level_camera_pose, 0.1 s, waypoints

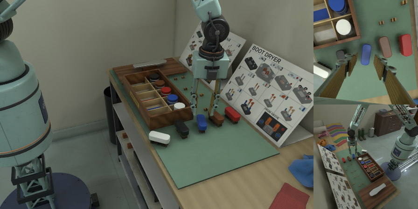R 193 615 872, -1 100 1, 100 1 2, 56. Base. Camera 1525, 0 56 83, 100 0 0
R548654468499600501600501502056 B500500500

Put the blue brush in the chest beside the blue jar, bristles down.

R549654468500600500600500502056
